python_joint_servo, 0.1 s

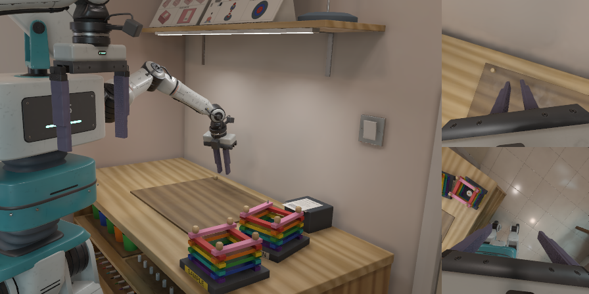R joints 137 31 -99 101 -47 98 -110, 356 -110 406, 0 0 -100, 0 -100 0, 128. L joints 53 112 -96 68 -72 46 44, 116 835 78, 1 29 -96, 100 -1 1, 27. Torso joints 384. Base. Camera 925 -667 572, -47 85 -23, 87 49 3
right.servo_j([2.398, 0.535, -1.736, 1.760, -0.826, 1.705, -1.925])
right.gripper.move(0.128)
left.servo_j([0.918, 1.956, -1.668, 1.183, -1.252, 0.808, 0.769])
left.gripper.move(0.027)
torso.move(0.384)
base.move(0.000, 0.000, 0.000)

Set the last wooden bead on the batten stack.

right.servo_j([2.397, 0.535, -1.737, 1.762, -0.828, 1.703, -1.924])
left.servo_j([1.057, 1.935, -1.854, 1.028, -1.145, 0.760, 0.557])
torso.move(0.385)
